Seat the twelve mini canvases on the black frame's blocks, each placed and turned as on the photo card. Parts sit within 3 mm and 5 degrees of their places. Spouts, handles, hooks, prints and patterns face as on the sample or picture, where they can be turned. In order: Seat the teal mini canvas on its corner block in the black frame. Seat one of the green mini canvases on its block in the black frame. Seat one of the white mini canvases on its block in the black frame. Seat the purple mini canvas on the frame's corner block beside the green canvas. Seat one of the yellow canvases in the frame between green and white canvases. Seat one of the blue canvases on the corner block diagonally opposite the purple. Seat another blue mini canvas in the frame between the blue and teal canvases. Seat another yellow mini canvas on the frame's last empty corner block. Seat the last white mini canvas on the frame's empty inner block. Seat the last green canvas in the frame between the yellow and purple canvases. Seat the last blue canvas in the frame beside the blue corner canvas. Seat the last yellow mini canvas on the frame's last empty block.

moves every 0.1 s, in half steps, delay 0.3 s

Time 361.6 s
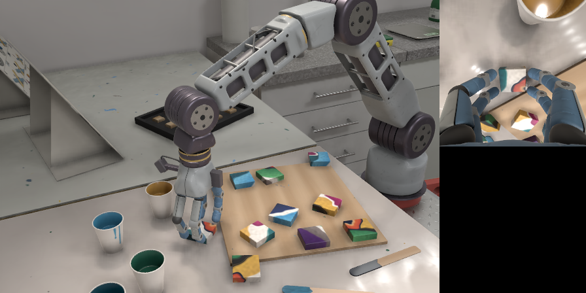C528 R484645431500600500539500592052t518466646i518534646m482534647r482466647e558553482

R500500500
hold
Rt500501500i500499500m500498500r500502500
Rt500504500i500495500m500495500r500505500
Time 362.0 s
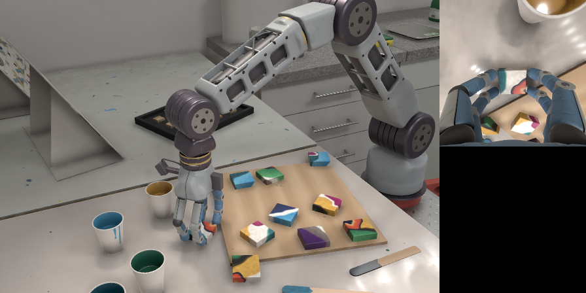C528 R484646431500600500539500592051t518466646i518533646m482533647r482467647e558553482

hold
Rt500504500i500495500m500495500r500505500
Rt500501500i500498500m500497500
Rt500504499i500494498m500493498r500507498
R500498500
R500480500i500494499
R502460508500496500500m500494499r500506499
R505444538500472500500
R508440570500448500500
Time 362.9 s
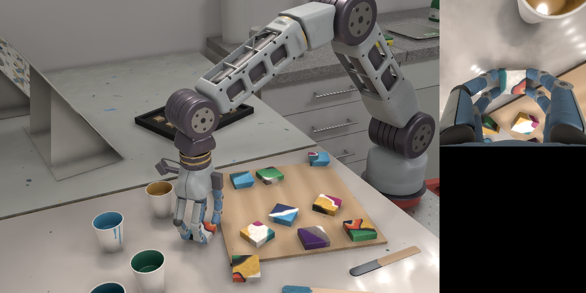C528 R484645431500600500539500592044t518469646i518530646m482530646r482470646e558553482

R513452598500434500500
R515474612500428500500
R514490620502426500500
R514498620502426500500
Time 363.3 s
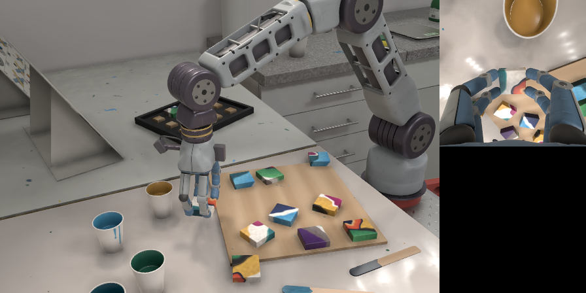C528 R486634444500600500509500600044t518469646i518530646m482530646r482470646e564547491

R514500620502426500500
R512500620502426500500
R506500620502426500500
R500500622502426500500
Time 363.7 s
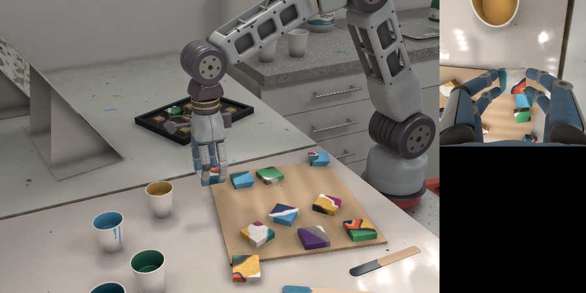C528 R489633469500600500458500591044t518469646i518530646m482530646r482470646e572540503

R496500622502426500500
R494500622502426500500
R488502620502426500500
R484500620502426500500
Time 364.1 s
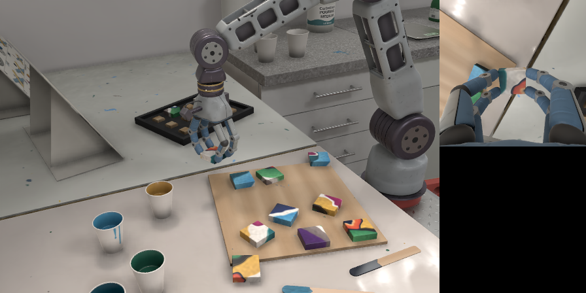C528 R489632494500600500418500557044t518469646i518530646m482530646r482470646e577537512

R478500619502426500500
R474500619502426500500
R472500619502426500500
R470500617502426500500
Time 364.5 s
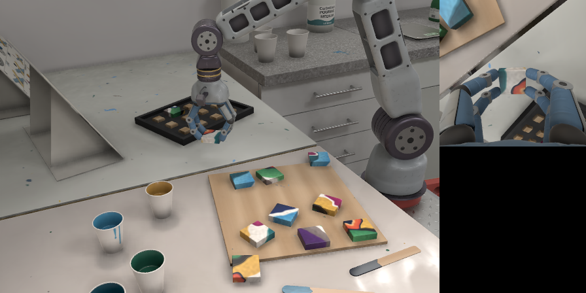C528 R486633519500600500400500508044t518469646i518530646m482530646r482470646e575538519

R470502617502426500500
R471510613502428500500
R475520599502440500500
R480530575502452500500
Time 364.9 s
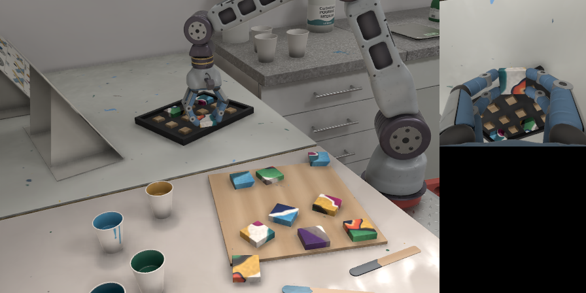C528 R480633544500600500410500457044t518469646i518530646m482530646r482470646e569541527

R489528544502472500500
R495520518
hold
hold
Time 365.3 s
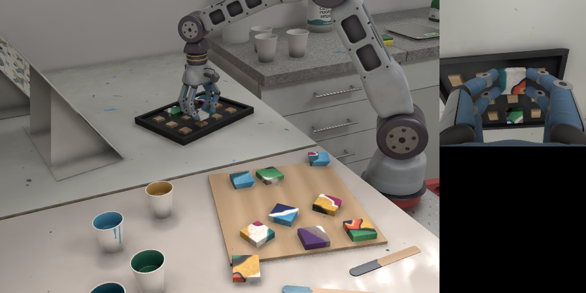C528 R476638560500600500430500429044t518469646i518530646m482530646r482470646e562545534

hold
hold
hold
R500512498
R502522498
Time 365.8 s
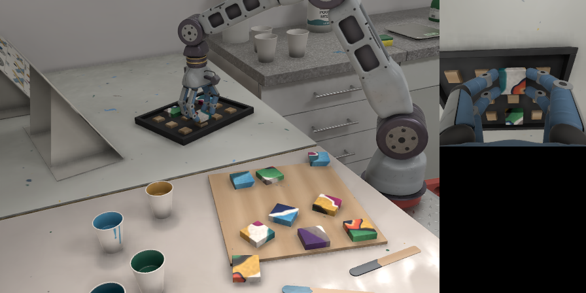C528 R476639560500600500430500428044t518469646i518530646m482530646r482470646e562545535

R502524498
R500516500
R500514500
R500512500
hold
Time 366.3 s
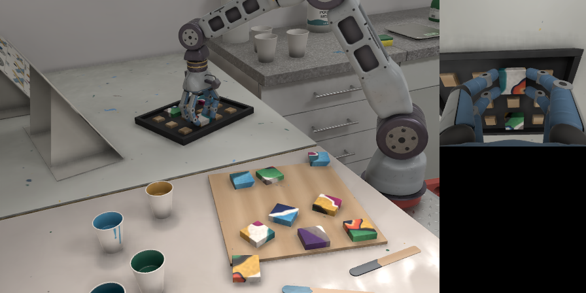C528 R476643560500600500430500428044t518469646i518530646m482530646r482470646e561546535

hold
hold
Rt500502500i500497500m500497500r500503500
R500500500t500501500i500499500m500499500r500501500
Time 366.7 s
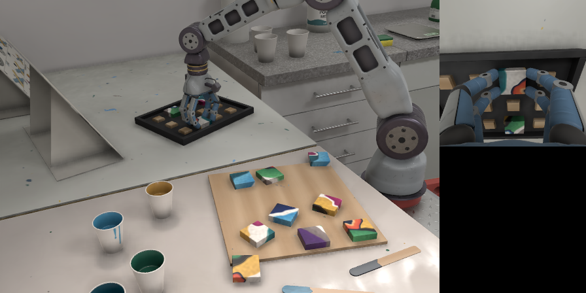C528 R476644560500600500430500428045t518469646i518530646m482531646r482469647e560546535

Rt500499500i500501500m500501500r500499500
hold
Rt500499500i500501500m500501500r500499500
Rt500499500i500501500m500501500r500499500
R500498500t500498500i500502500m500502500r500498500
R500492500
R500476500t500499500i500502500
R504460492498502500500m500501500r500499500
R519450457498506500500m500501500
R536450419500512500500i500501500
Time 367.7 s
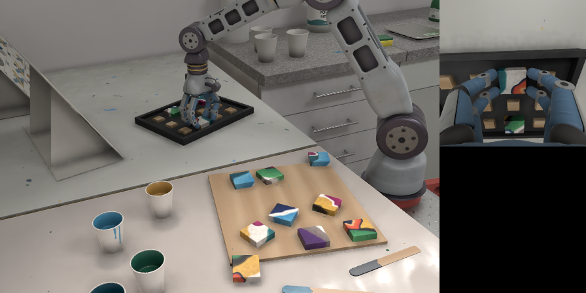C528 R476643560500600500430500428050t518466646i518533646m482533646r482467646e561545535

R549464389500514500500
R556486378500516500500
R558498372500516500500
R560500372498516500500
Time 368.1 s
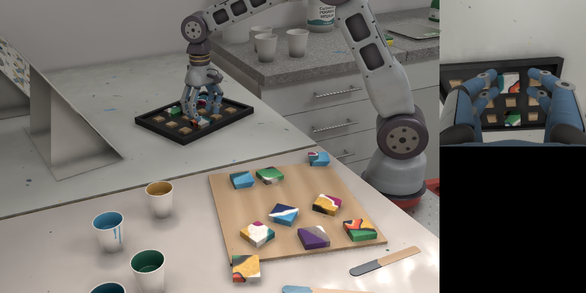C528 R481633549500600500426500433051t518466646i518534646m482534646r482466646e571540528

R558500372498516500500
R558500372498516498500
R558500372498516498500
R560500372498516500500
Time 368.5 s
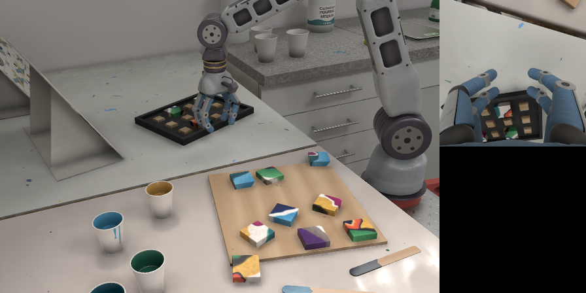C528 R494633523499600500419500441052t518466646i518534646m482534646r482466646e583535519

R558500372498516500500
R558498372498516498500
R558500372498516498500
R558500372498516500500
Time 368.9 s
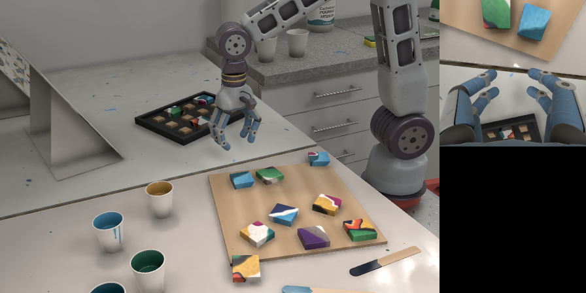C528 R506633496499600501413500451052t518466646i518534646m482534646r482466646e592533514

R558500372498516500500
R558500370498516498500
R558500370498518498500
R558500372498518500500
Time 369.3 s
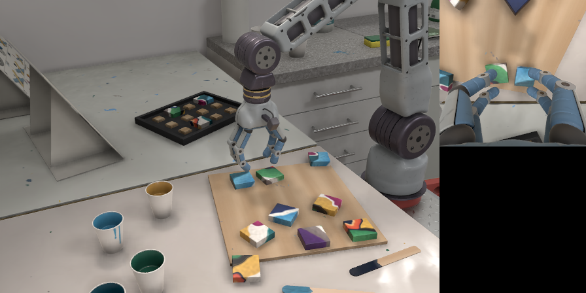C528 R518633470499600501408500462052t518466646i518534646m482534646r482466646e596533509

R558502372498516500500
R554506374498514498500
R545516393498512498500
R534524419498510500500
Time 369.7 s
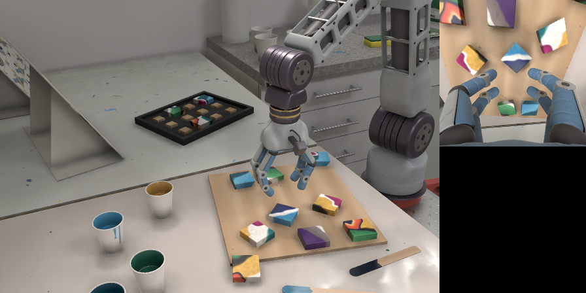C528 R531632443499600501404499474052t518466646i518534646m482534646r482466646e594534501

R519524455
R507520480
hold
hold
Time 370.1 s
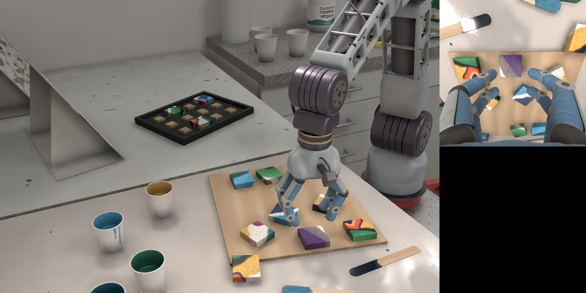C528 R540636423499600501402500482052t518466646i518534646m482534646r482466646e592536492

hold
hold
hold
R500514502t500497500i500503500m500503500r500497500
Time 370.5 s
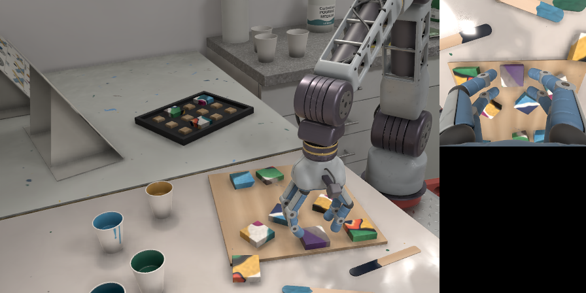C528 R540638422500600500402500482052t518466646i518534646m482534646r482466646e592537492

R500528502
R500530502
R500522500
R500514500
R500510500
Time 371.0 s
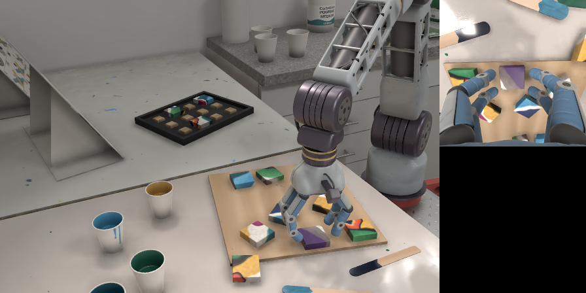C528 R540642423500600500402500482057t518464646i518536646m482536646r482464646e591537490

hold
hold
hold
Rt500503500i500497500m500497500r500503500
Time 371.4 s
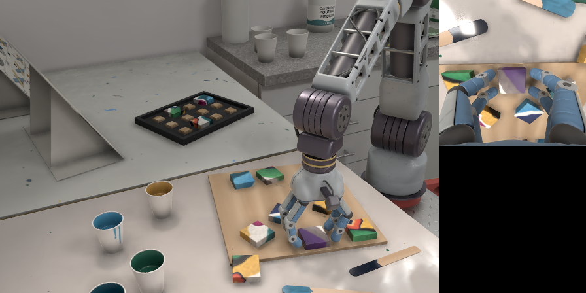C528 R540644423500600500402500482057t518463646i518537646m482537646r482464646e590537490

Rt500504500i500495500m500495500r500505500
Rt500505500
Rt500504500i500495500m500495500r500505500
Rt500504500i500495500m500495500r500505500
Rt500501500i500499500m500499500r500501500
Rt500503500i500496499m500495499r500505499
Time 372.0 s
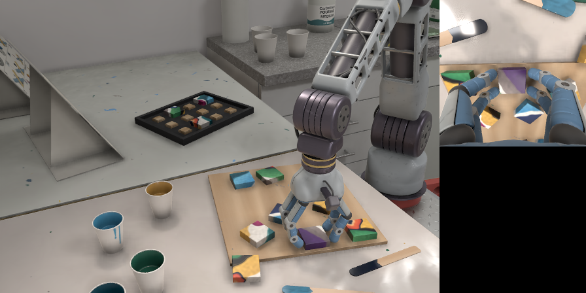C528 R540644423500600500402500482049t518468646i518532646m482532646r482468646e590537490

Rt500504500i500494499m500493499r500507499
R500490500t500504499
R500470500i500494499m500494499
R487452518500502500500
R466444553500508500500
R445454584500516498500
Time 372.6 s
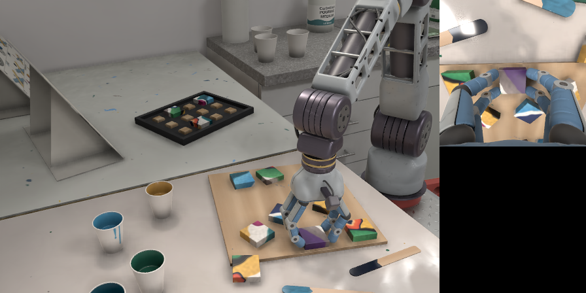C528 R540643423500600500402500482045t518470646i518530646m482530646r482470647e591537491

R433474606500520500500
R424494614500522500500
R422498618500522500500
R422502618502522500500
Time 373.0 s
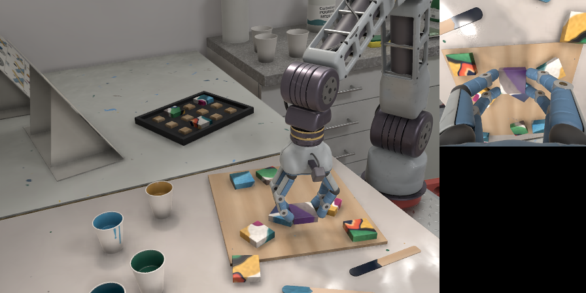C528 R532633435500600500401500489044t518470646i518530646m482530646r482470647e592535500

R422500618502520502500
R422502616502520502500
R422500618502522500500
R422500618502522500500
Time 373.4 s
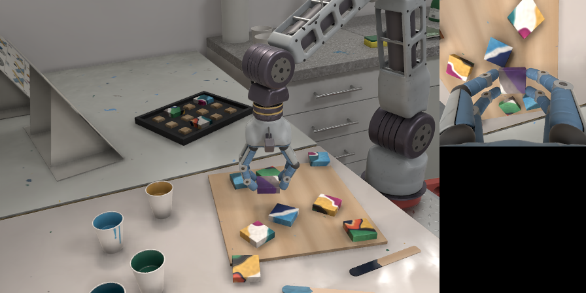C528 R516633459501600499400501505044t518470646i518530646m482530646r482470647e590534506

R422502618502522500500
R422502616502522502500
R422500616502522502500
R422500618502522500500
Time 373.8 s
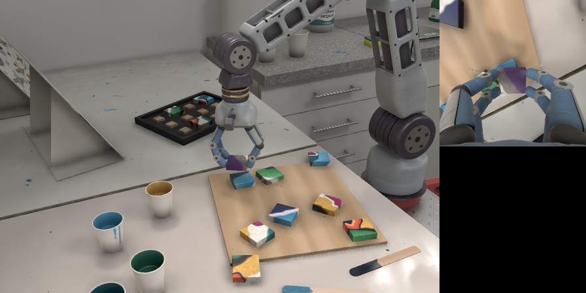C528 R500633483501600499402501520044t518470646i518530646m482530646r482470647e582536511

R422502618502522500500
R424502616502522500500
R424500616502522502500
R424500616500522502500
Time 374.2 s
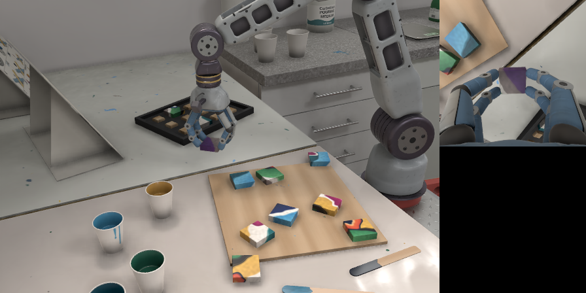C528 R484633508501600499407501536044t518470646i518530646m482530646r482470647e571539517

R424500618500522502500
R424502616502520500500
R422502616502520500500
R422502616502522500500
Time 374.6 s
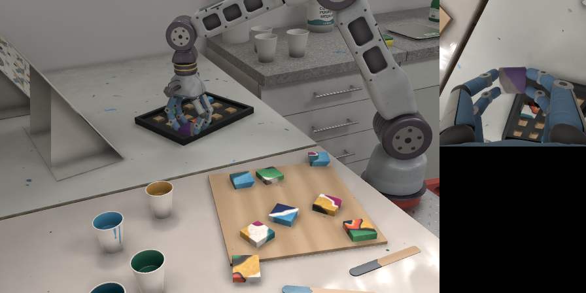C528 R468633532500600499413501550044t518470646i518530646m482530646r482470647e557547526

R424504616500522500500
R433514604500520502500
R447526582502516502500
R464530553502510500500
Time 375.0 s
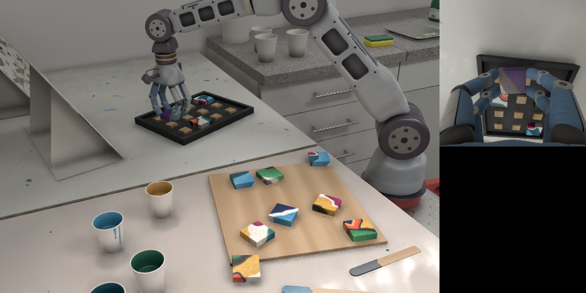C528 R452633556501600499422501563044t518470646i518530646m482530646r482470647e541561537

R481524523
R494514506
R500504500
hold
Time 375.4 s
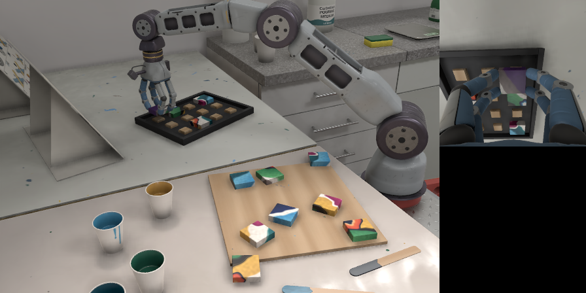C528 R442638571501600499429501570044t518470646i518530646m482530646r482470647e532573544

hold
R500500500500500502500
hold
hold
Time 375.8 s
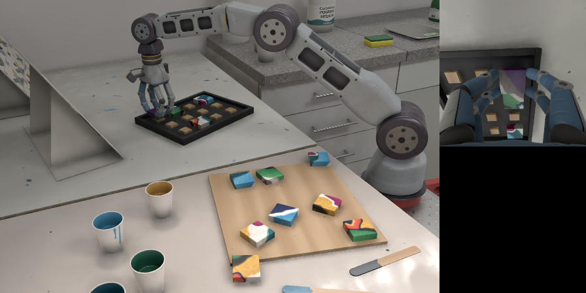C528 R442639571501600500429501570044t518470646i518530646m482530646r482470647e532572544

R500510498
R500520498
R500522498
R500518500
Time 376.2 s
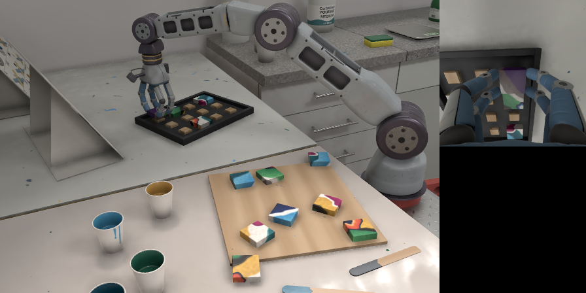C528 R442639571500600500429500570044t518470646i518530646m482530646r482470647e532572544

R500514500500498500500
R500512500
R500508500
hold
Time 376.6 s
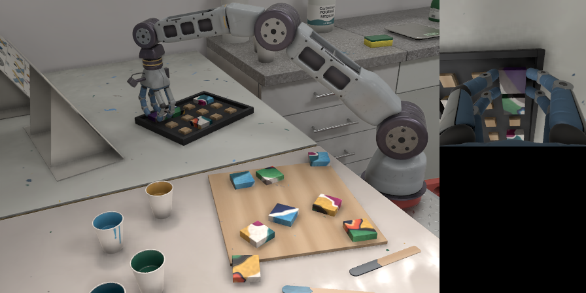C528 R442643571500600500429500570044t518470646i518530646m482530646r482470647e532572544

hold
R500502500t500501500i500498500m500497500r500503500
R500500500t500501500i500500501m500500501r500501500
Rt500499500i500501500m500501500r500499500
hold
Rt500499500i500501500m500501500r500499500
R500500500t500499500i500501500m500501500r500499500
R500498500t500498500i500502500m500502500r500498500
R500492500
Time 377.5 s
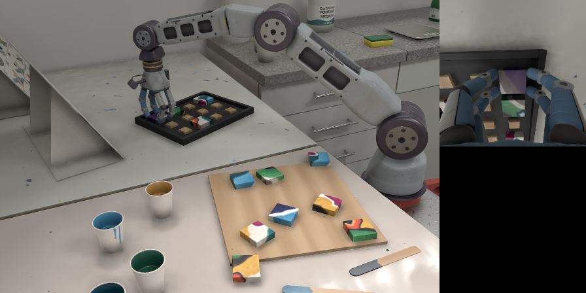C528 R442644571500600500428500569048t518468646i518532647m482532647r482468647e532572544

R500476498r500498500
R504460490i500501500m500501500
R523448459502494500500
R542448421502488500500t500499500
R557464392504484500500
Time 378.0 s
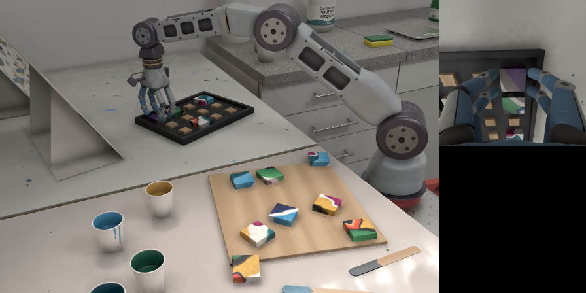C528 R442640570500600500428500569051t518467646i518534647m482534647r482466647e533571544

R564488382504482498500
R568498376502482498500
R568498376502482500500
R568498374502482500500
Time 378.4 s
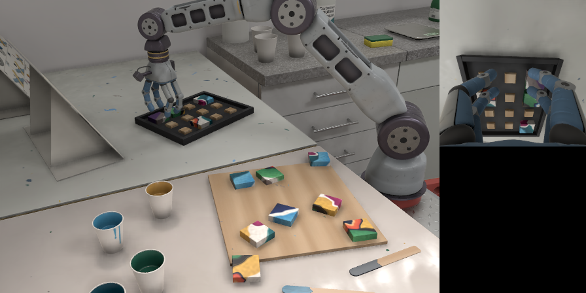C528 R453633551500600502421498562052t518466646i518534646m482534647r482466647e545556532

R566500374502482498500
R564500374502482498500
R562500372502484498500
R560500370502482498500
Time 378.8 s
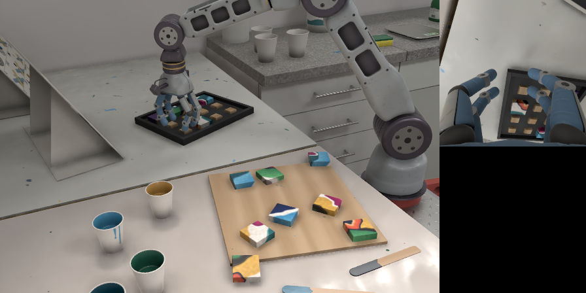C528 R467633525499600504414497551052t518466646i518534646m482534647r482466647e559545520

R556500370500482498500
R552498370500482498500
R550500367502482498500
R546500365502482498500
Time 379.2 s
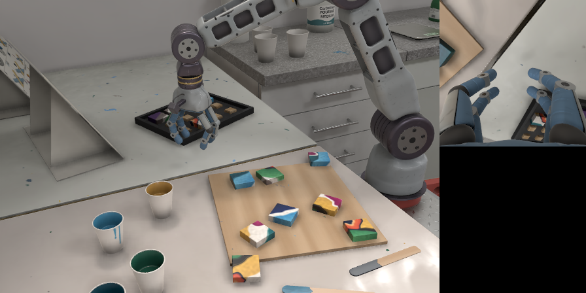C528 R479632498499600506408497539052t518466646i518534646m482534647r482466647e568541511

R544500365502482498500
R540500365502484498500
R538500363502484498500
R536500363500482498500
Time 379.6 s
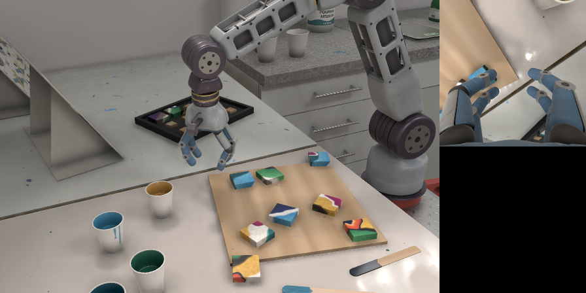C528 R489632470499600508404497527052t518466646i518534646m482534647r482466647e572540501

R532500363500482498500
R532500363502482498500
R532502363502482498500
R532502363502482498500
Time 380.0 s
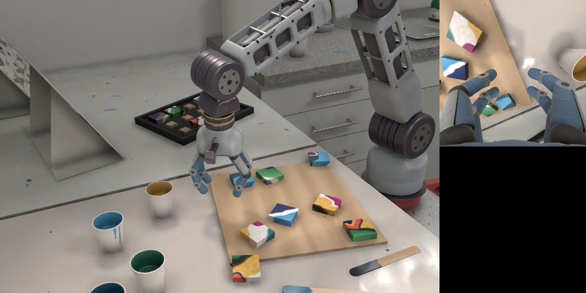C528 R497632442499599510401498515052t518466646i518534646m482534647r482466647e571544489

R530506367500484498500
R525516387500486498500
R519524415500490498500
R512524450500494500500
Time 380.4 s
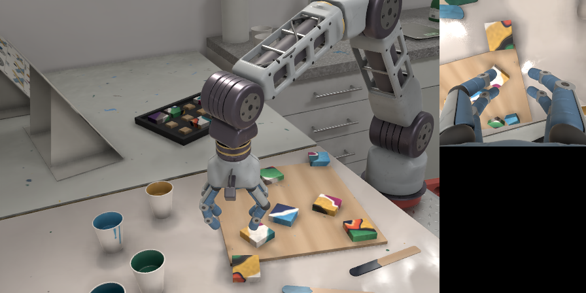C528 R504633414499599512400499502052t518466646i518534646m482534647r482466647e568552473

R505518480
R500508498
hold
hold
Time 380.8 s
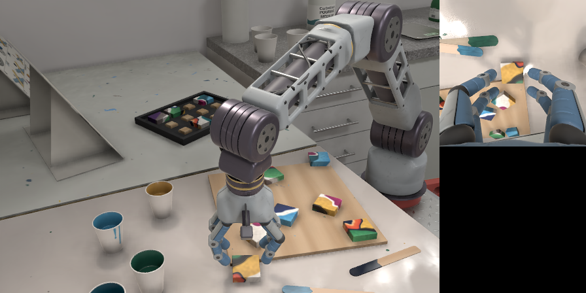C528 R507637402499599513400499497052t518466646i518534646m482534647r482466647e567558465

hold
hold
R502518500504500502500t500498500i500503500m500503500r500497500
R502536500508500506500
R502538500
